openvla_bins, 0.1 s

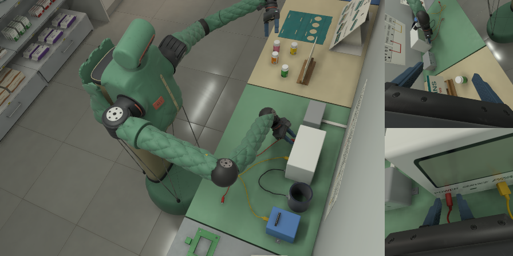R 534 58 1790, 72 58 38, -42 80 -44, 34. L 450 -542 1904, 3 99 11, -24 -10 97, 110. Base. Camera 1649, -16 -54 -83

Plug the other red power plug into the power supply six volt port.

121 123 125 128 129 130 79 128 128 128 128 128 128 255 128 128 128
